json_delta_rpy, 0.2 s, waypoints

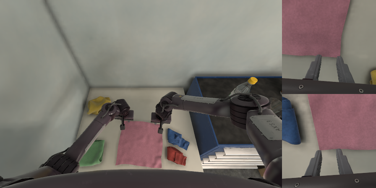R 466 -114 848, 11 0 -99, 8 100 1, 29. L 486 100 846, 10 1 -99, 6 100 1, 31. Base. Head 0 54. Camera 129 0 1642, 58 0 -82, 0 -100 0

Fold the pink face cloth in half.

{"right": {"position": {"x": -0.5, "y": 0.4, "z": -7.3}}, "left": {"position": {"x": 0.9, "y": 0.6, "z": -7.3}}, "base": {"forward": 0.1, "left": 0.0, "turn_left": 0.0}}
